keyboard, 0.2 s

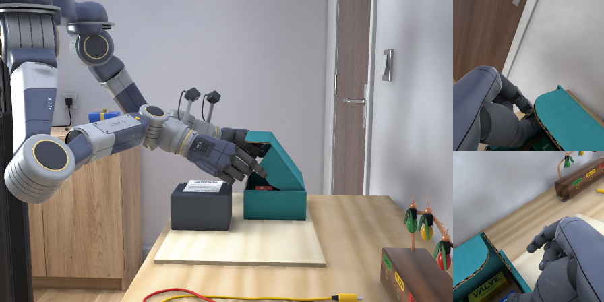R 52 228 1136, 71 58 40, 53 -7 -84, 39, tips 15 10 125, 15 85 126, 6 44 74, -10 41 66, -22 39 59. L 104 231 1349, 81 49 -32, -41 8 -91, 0, tips 16 -42 124, 17 -55 125, 7 -45 63, -10 -43 56, -22 -42 51. Base. Camera 347, 0 16 99, 100 0 0

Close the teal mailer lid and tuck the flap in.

R> a5 r12 s13 i1 q4 j7 z19 thumb 0 -4 0 index 0 3 0
